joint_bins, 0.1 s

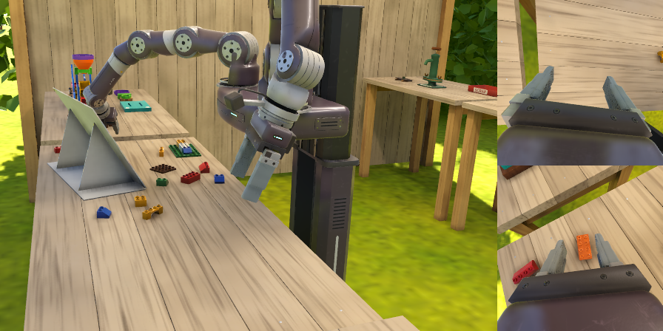R joints 39 85 -1 56 112 -46 122, 422 -669 83, -21 -68 -70, -95 30 0, 55. L joints 71 20 22 107 40 38 72, 262 495 244, 37 -13 -92, -10 -99 10, 94. Torso joints 758. Base. Camera 546 1332 543, -31 -90 -29, -95 32 3

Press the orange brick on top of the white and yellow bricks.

128 128 128 128 128 128 128 150 128 128 128 128 128 128 128 255 128 128 128 128
